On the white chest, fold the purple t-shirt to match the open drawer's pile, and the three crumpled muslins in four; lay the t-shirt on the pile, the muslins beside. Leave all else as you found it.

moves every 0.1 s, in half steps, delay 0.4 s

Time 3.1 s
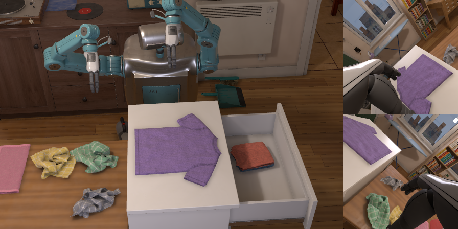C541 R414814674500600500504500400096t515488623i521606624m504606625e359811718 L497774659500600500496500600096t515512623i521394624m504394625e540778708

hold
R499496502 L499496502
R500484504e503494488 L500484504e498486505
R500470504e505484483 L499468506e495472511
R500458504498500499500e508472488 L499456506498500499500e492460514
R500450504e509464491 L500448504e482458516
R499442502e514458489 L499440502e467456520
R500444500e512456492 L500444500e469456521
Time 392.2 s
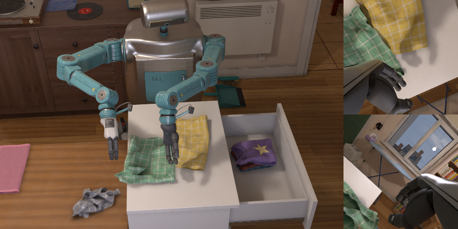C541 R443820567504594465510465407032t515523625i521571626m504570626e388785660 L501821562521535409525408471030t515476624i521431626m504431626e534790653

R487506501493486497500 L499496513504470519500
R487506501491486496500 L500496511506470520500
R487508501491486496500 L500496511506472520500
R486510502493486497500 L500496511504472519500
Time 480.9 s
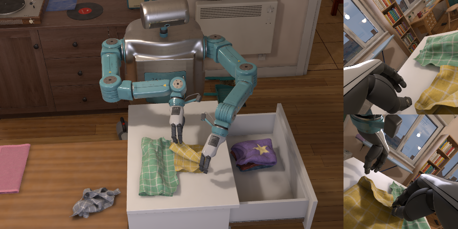C541 R505832597506593463476466409000t514538625i521549625m503548626e435801644 L530834564486599492537513592022t515472624i521435625m504435625e576795655

L546470520489510504500
L550474526491510505500
L552476530491510505500
L554480535489510506500
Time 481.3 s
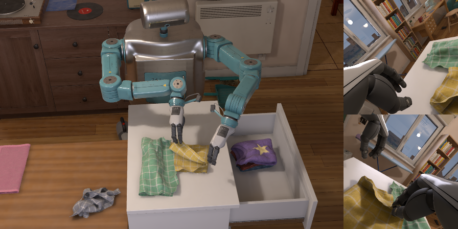C541 R505832597506593463476466409000t514538625i521549625m503548626e435801644 L538824565484598488540517590022t515472624i521435625m504435625e581792657

L555484538490508507500
L550492535494508504500
L536496527495506502500
L518500514
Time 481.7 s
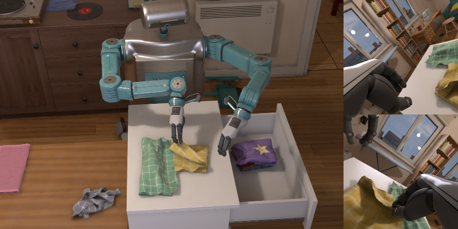C541 R505832597506593463476466409000t514538625i521549625m503548626e435801644 L547819569481597483545524586022t515472624i521435625m504435625e592792664

hold
hold
L501500498
hold
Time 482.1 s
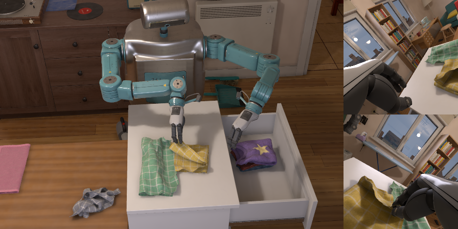C541 R505832597506593463476466409000t514538625i521549625m503548626e435801644 L557817576477595477549531581022t515472624i521435625m504435625e602795672

hold
R496498489504500500500
R493498477506500501500
R488496464508500501500
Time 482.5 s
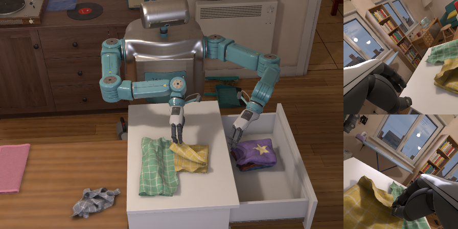C541 R505832597506593463476466409000t514538625i521549625m503548626e435801644 L557817576477595478549531581022t515472624i521435625m504435625e603795672

R487496455508498501500
R487498450510498502500
R488500453511498500500
R491504457
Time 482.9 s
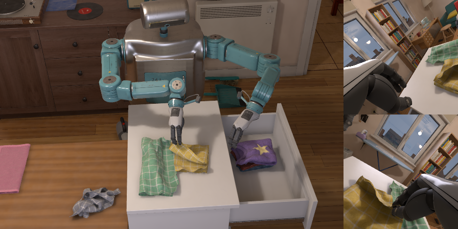C541 R504832595505594466476468408000t514538625i521549625m503548626e435801644 L557817576477595478549531581022t515472624i521435625m504435625e603795672

R490512458e504498500
R492522459
R493528462
R495530472
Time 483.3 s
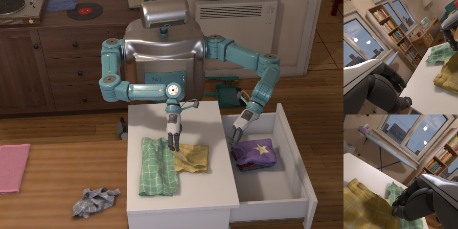C541 R501831585505596473478474406000t514538625i521549625m503548626e435800644 L557817576477595478549531581022t515472624i521435625m504435625e603795672

R496524479
R499514488500500500500
hold
hold
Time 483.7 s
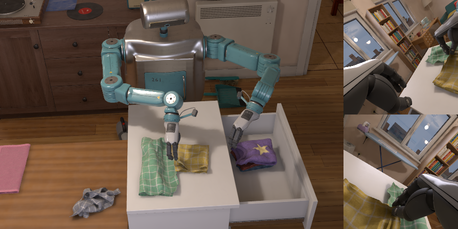C541 R499836576505596473478475406000t514538625i521549625m503548626e436801645 L557817576477595478549531581022t515472624i521435625m504435625e603795672

hold
Rt501507498i500497499m501499499
Rt501501499i500504501m501507500
Rt501493499i500513501m501511499
Rt501490499i500516500m500515499
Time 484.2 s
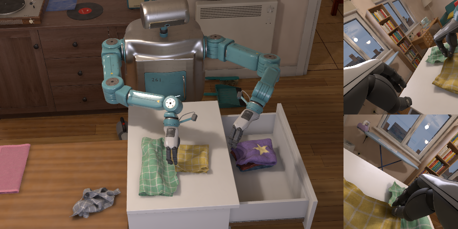C541 R499839574505596473478475406000t514538625i521549625m503548626e437803645 L557817576477595478549531581022t515472624i521435625m504435625e603795672

Ri500512499m500512500
Rt500495500i500507499
hold
hold
hold
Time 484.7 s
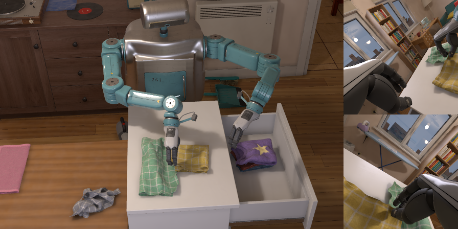C541 R499839574505596473478475406010t515533624i521558626m504558625e437803645 L557817576477595478549531581022t515472624i521435625m504435625e603795672

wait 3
R496500485
R494500469
R491496465
R490484474
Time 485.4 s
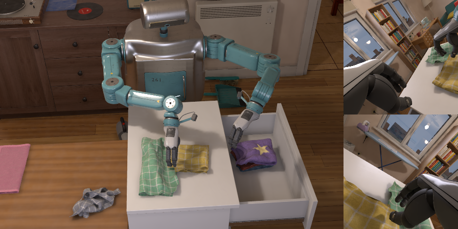C541 R499839574505596473478475406022t515528624i521565625m504565626e437803645 L557817576477595478549531581022t515472624i521435625m504435625e603795672

R489458484
R490438493
R487442499499496502500
R484456502501490503500
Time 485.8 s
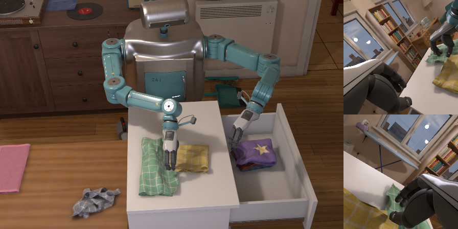C541 R498839569505596474478475406022t515528624i521565625m504565626e439803645 L557817576477595478549531581022t515472624i521435625m504435625e603795672

R478468505503488503500
R474472508501486503500e457480498
R469474515500484504500
R464476521502484505500
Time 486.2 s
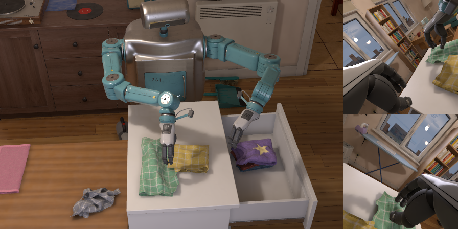C541 R496828567505596473479475405022t515528624i521565625m504565626e438798645 L558817576477595478549531581022t515472624i521435625m504435625e603795672

R458478525503484503500
R455480528503484503500
R450482533503484503500
R448484538503484503500
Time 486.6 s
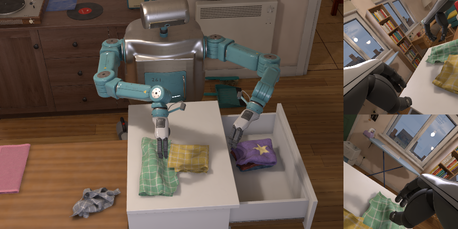C541 R490822569505597475490475404022t515528624i521565625m504565626e430795645 L558817576476595478549531581022t515472624i521435625m504435625e603795672

R444488543503484503500
R438490547503484503500
R434492550503484503500
R433494551503484503500e421498535
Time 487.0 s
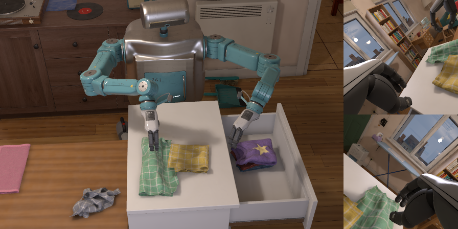C541 R481818575505597476502476403022t515528624i521565625m504565626e416794646 L557817576476595478549531581022t515472624i521435625m504435625e603795672

R443496545503488503500
R457496533503492503500
R477500518
R493502506502498501500
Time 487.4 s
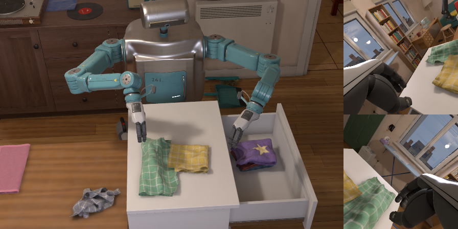C541 R468815585505597478514478404022t515528624i521565625m504565626e399795651 L557817576476595478549531581022t515472624i521435625m504435625e603795672

hold
R500500500
hold
R501502498t500495500i500506500m500506500 L495502502t500506500i500495500m500495500
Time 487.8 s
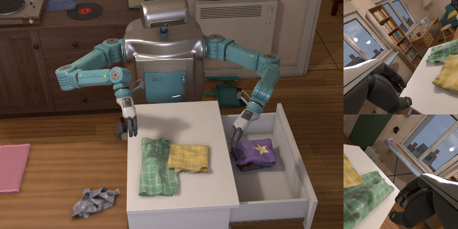C541 R459815592505598480520479404022t515528624i521565625m504565626e389794656 L557817576477595478549531581022t515472624i521435625m504435625e603795672

R505506498502498501500t500489500i500511500m500511500 L488504503501500498500t500511500i500489500m500489500
R510510498504496502500t500484500i500516500m500516500 L480510506504502495500t500516500i500484500m500484500
R512514497504494502500t500482500i500517500m500517500 L470512509505502494500t500518500i500483500m500482500
R515518496505494502500t500482500i500518500m500518500 L463514510508502492500t500518500i500482500m500482500e490488493
R515518496505494502500t500486500i500513500m500513500 L460514511508502492500t500514500i500487500m500487500e487484490
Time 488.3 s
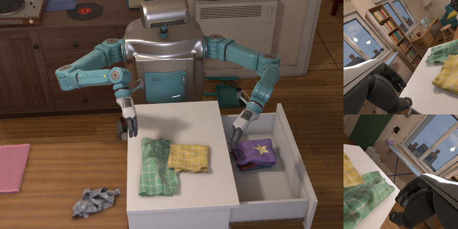C541 R459815592505598480521480404027t515526624i521568625m504568626e389795656 L557817577477595478549531581027t515474624i521432625m504432625e603795672

R515516496506494501500 L460516511508502492500
R515516496506494501500 L461516509505502494500
R515518496505494502500 L460516511506502492500
R516520494505494502500 L460516511508502492500
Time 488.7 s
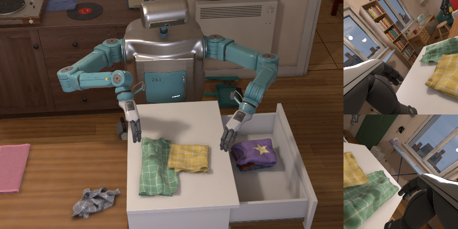C541 R461818592504599483525483405064t515507624i521587625m504587626e391796655 L552820578480596481551526582065t515493624i521413626m504413625e601794671

R515518496505492502500 L460516511508502492500
R515518496506494501500 L463516510506502492500
R517518497506494501500 L463514510505502494500
R517518497505494502500 L463516510507502494500
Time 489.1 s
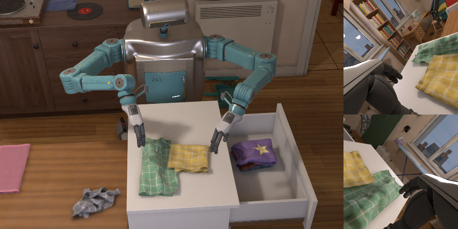C541 R465822591503599488530488405080t515499624i521594625m504594626e393797653 L543823581486598487554518582080t515501624i521406626m504406625e598792669

R515518496505494502500 L460518511508502492500e476488485
R515518496505494502500 L460516511506502492500
R515518496505494502500 L460514511506502492500
R515518496505494502500 L462514512508502492500
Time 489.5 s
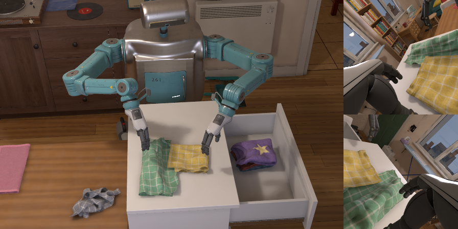C541 R468826590502600493534493406080t515499624i521594625m504594626e397798652 L535827583491599492556512582080t515501624i521406626m504406625e594791666

R513516495506494501500 L467514510507502494500
R511512496504494500500e511496496 L473512506504502495500
R507506499502496501500 L483508503
L492504503501500498500
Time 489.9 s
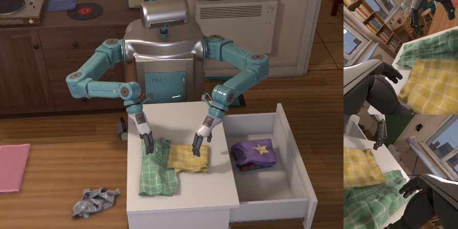C541 R472829589501600497538497408080t515499624i521594625m504594626e400799650 L527830586497600497557504582080t515501624i521406626m504406625e589789662

hold
hold
hold
R502508501 L498506499
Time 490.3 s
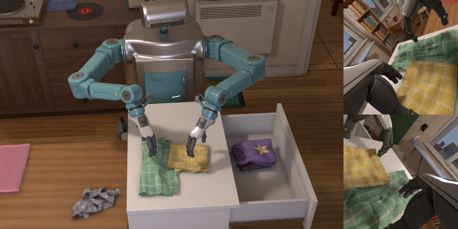C541 R473832589500600500542500409080t515499624i521594625m504594626e402799649 L522832587500600499558500581080t515501624i521406626m504406625e585788660

R504516500 L496514500
R507526499 L491524500
R509532500 L489528500
R508536501 L487532499
R508536501 L487534499
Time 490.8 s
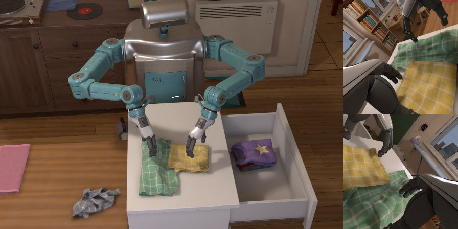C541 R474833589500600500542500409080t515499624i521594625m504594626e402799649 L522833587500600500558500581080t515501624i521406626m504406625e585789660

R509534500 L487534499
R509534500 L489532500e492508494
R508528501 L492526499e495504498
R506522501 L494516499
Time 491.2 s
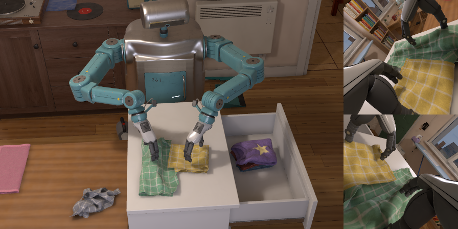C541 R475839589500600500542500409080t515499624i521594625m504594626e403803649 L519839587500600500558500581080t515501624i521406626m504406625e584791659

L497510501
hold
Rm500501500
hold
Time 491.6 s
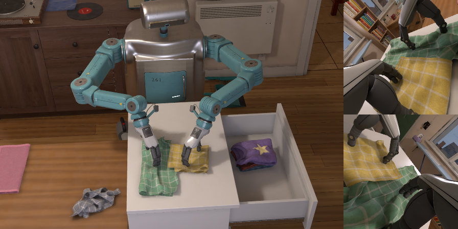C541 R477846589500600500541500409080t515499624i521594625m504594626e404806649 L517845587500600500558500581080t515501624i521406626m504406625e582793658

hold
R499502506m500501500 L501500507
R501502513 L502500514500496500500
R502502521i500501500m500501500 L505500524500494500500
R503502528 L509500530500492500500
R502502529i499500500 L509500535500492500500
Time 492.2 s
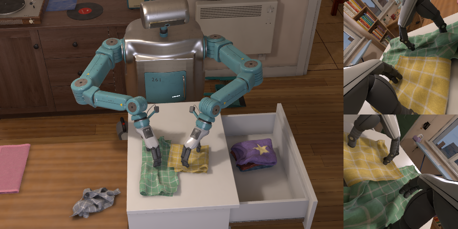C541 R477846589500600499542499409080t515499624i521594625m504594625e404807648 L517846587500600500558500581080t515501624i521406626m504406625e582794658

R502502529 L507500534502492501500
R503502528m501499500 L507500534502492501500
R505502528 L507500534500492500500
R504502530m501498500 L507500534500492500500
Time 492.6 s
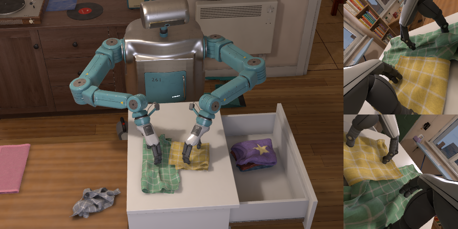C541 R478846594500600499542499409081t515499624i521595625m504596625e403807649 L518846593500600499554500584080t515501624i521406626m504406625e586793660

R504502530m500498500 L506502536500492500500e516488514
R503502528i501499500 L506502536501492498500
R503502528 L507500534501492498500
R502502529e495494502 L507500534502492501500
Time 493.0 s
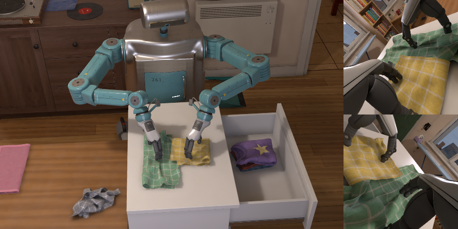C541 R478846599500600499542499409081t515499624i520595625m504596625e401807650 L519846599500600499550500587080t515501624i521406626m504406625e591791663

R504502530m500499501 L507500534502492501500
R504502530 L507500534500492500500
R503502528 L507500534500492500500
R503502528 L505500533500492500500
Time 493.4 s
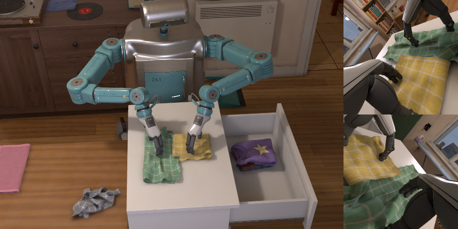C541 R479846606500600499541499409080t515499624i521594625m504594625e399807650 L521846607500600499544500590080t515501624i521406626m504406625e594790666

R503502528 L505500533500492500500
R502502529 L506500536503492499500
R503502528 L507500534503492499500
R503502523 L505500528500494500500
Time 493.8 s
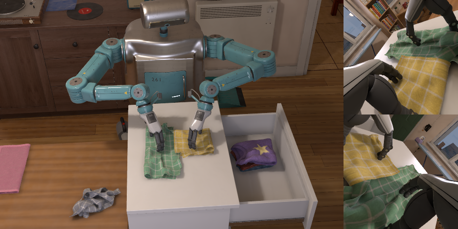C541 R480846612500600499542499409080t515499624i521594625m504595625e398807651 L522846614500600499538501592080t515501624i521406626m504406625e597789669

R503502517 L503502519500496500500
R502502510 L500502509
hold
Rm500498500
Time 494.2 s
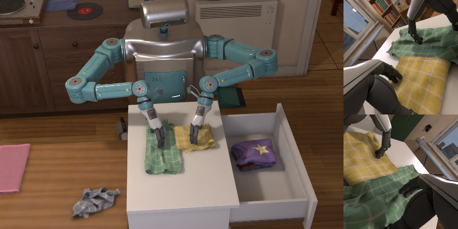C541 R481846618500600499541499409080t515499624i521594625m504595626e398807651 L524846621500600500533500594080t515501624i521406626m504406625e600789671

L500500500
hold
Rm500499500
R501494498 L500492500
R499478497 L501476498e500482504
R500462496 L502462496e499474506
R500456496m500501500 L499456497
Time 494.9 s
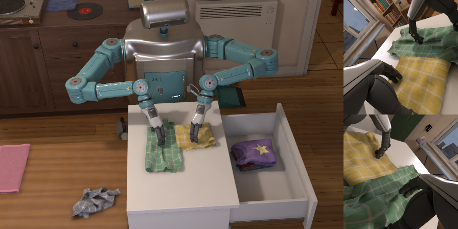C541 R481846619500600499542499409080t515499624i521594625m504594625e398807651 L524846623500600500532500595080t515501624i521406626m504405625e601789672

R501466498e503474499 L499466497
R501482498
L500496500
hold
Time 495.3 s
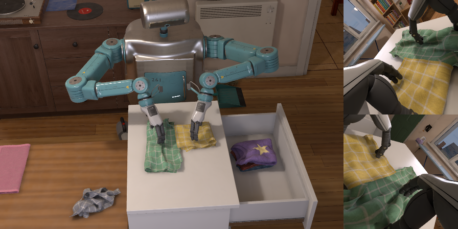C541 R481842619500600500541500409079t515499624i521594625m504593625e398805651 L524842623500600500532500595080t515501624i521406626m504406625e601786672

hold
R498490490t500503500i500496500m500497500 L495492491t500497500i500502500m500503500
R495480478501500498500t500508500i500491500m500492500 L489482480t500492500i500508500m500508500
R491470465501500494500t500512500i500487500m500488500 L480472467500502500500t500488500i500511500m500512500
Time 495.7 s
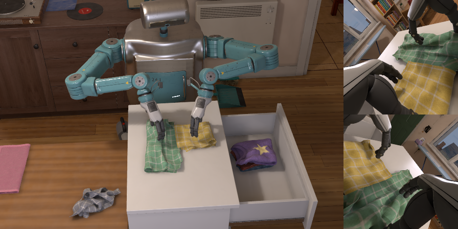C541 R481838619500600500542500409080t515499624i521594625m504594625e399802651 L524837623500600500532500595080t515501624i521406626m504406625e600784673

R488466458501500494500t500512500i500487500m500488500 L475468458t500488500i500511500m500512500
R488466453499500493500t500511500i500488500m500488500 L473468453500504500500t500489500i500511500m500512500
R491470452499500493500t500510500i500493500m500489500 L474472451t500490500i500512500m500512500
R491478452501500494500t500509500i500495500m500495500 L474480451t500491500i500505500m500505500
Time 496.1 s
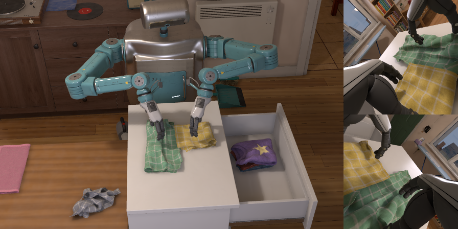C541 R481837617500600500542500409077t515501624i521592625m504593625e398801651 L523836621500600500532500595077t515500624i521407626m504407625e599783672

R493484453501500494500t500503500i500496500m500496500 L473486453500502500500t500498500i500505500m500504500
R493492453501500494500t500503500 L473492453t500497500m500502500
R492500455500500496500 L472498450500502500500t500500499m500501500e460498478
R492502455500500496500t500505499i500497499m500497499 L472502450t500495499i500504499m500502499
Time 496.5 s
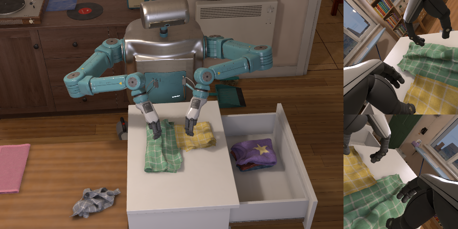C541 R478829607506600500542498409044t515516625i521575625m504576625e398800651 L518829611500600500534499594045t515484624i521423626m504424625e592781667

R492504455500500496500t500501500i500499500m500499500 L472504450500502500500t500499500i500501500m500501500
R494506456502500496500i500501500 L472506450t500496500i500503500m500502500
R494508456502500496500t500499500m500501500 L471508448500502500500t500500501i500499500m500500501
R494510456500500496500 L471510448m500499500
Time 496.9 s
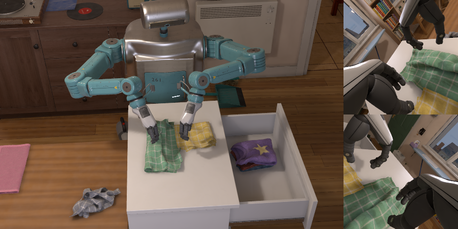C541 R477827597510600501542497409036t515521625i521571625m504572625e399800650 L512827601500600501535499594036t515480624i521428626m504428625e583781661

R494514456500500496500 L471514448500502500500t500501500i500498500m500499500
R494520456502502496500 L471518448
R495524458502502496500 L473522448500502500500
R496522465 L477520457
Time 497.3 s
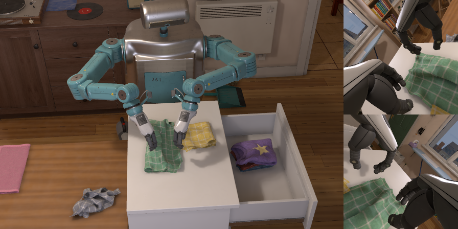C541 R476828588512599502542497409034t515522624i521571625m504571625e402801649 L506828590501600502536498593031t515477624i521431625m504430625e573783656

R498518475499500497500 L483518469498502499500
R499510487 L492510483
hold
hold
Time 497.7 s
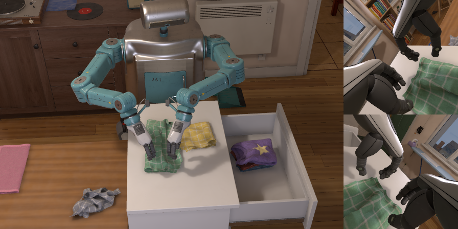C541 R474832579515599503541497409034t515522624i521571625m504571625e406804648 L500832580501600503538497593034t515478624i521429625m504429625e560787652

hold
L500500500
R502504501e498494499 L499504502
R504510502 L499512506
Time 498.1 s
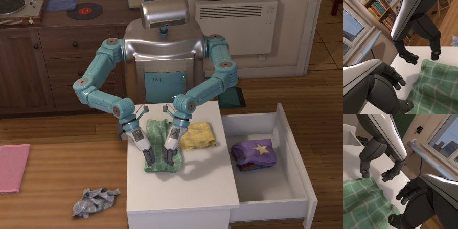C541 R474834575517599503541496409034t515522624i521571625m504571625e408805647 L497834575501600502539498592034t515478624i521429625m504429625e555790651

R506520501 L501522507e509500500
R508532501 L500532509
R507538503 L501536507
R504540502 L500540504
